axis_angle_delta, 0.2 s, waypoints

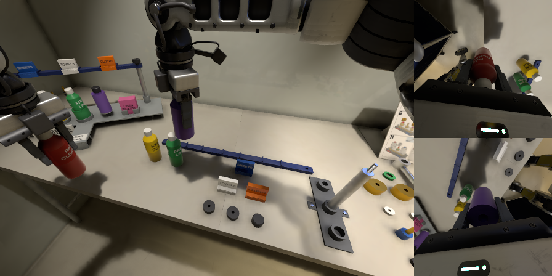R 458 58 256, 0 0 -100, -91 -42 0, 51. L 385 339 210, 0 0 -100, 86 -50 0, 46. Base. Head 0 42. Camera 124 0 486, 74 0 -67, 0 -100 0

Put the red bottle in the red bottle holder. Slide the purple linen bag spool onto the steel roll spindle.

right position: 0.0 0.0 0.0; gripper: 4.7
left position: 0.0 0.0 0.1; gripper: 4.2
base: 0.0 0.0 2.2
